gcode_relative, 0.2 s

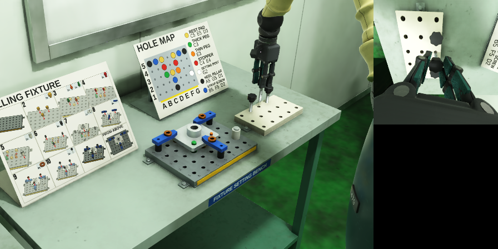R 335 -824 133, 0 0 -100, 58 -82 0, 29. Camera 488 776 913, 6 -85 -53, -100 -9 3

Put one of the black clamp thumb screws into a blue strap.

G91 G1 X1.5 Y1.1 Z30.7 A0.0 B0.0 C0.0 S0.5
